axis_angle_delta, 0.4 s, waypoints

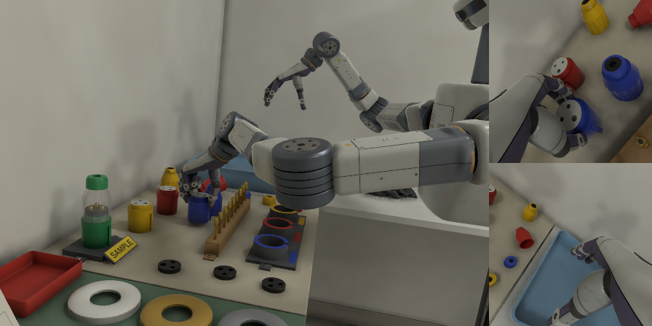R 501 -391 1084, 0 0 -100, 100 0 0, 96, tips 15 -12 123, 21 106 124, 4 106 125, -13 107 122, -28 104 102. L 654 -23 846, 0 0 -100, -94 34 0, 50, tips 16 -15 124, 23 -81 125, 4 -80 125, -10 -40 58, -21 -40 53. Camera 374 938 1171, 17 -96 -21, -98 -20 9

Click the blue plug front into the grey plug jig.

right position: 0.0 0.0 0.0
left position: -4.1 2.3 7.6; rotation: -0.02 -0.03 -1.00 3.0; gripper: 3.5; thumb: 0.6 -5.3 -2.2; index: -0.2 3.0 -0.7; middle: 0.1 2.6 -0.9; ring: 0.0 -0.1 -0.1; little: 0.0 -0.1 -0.1
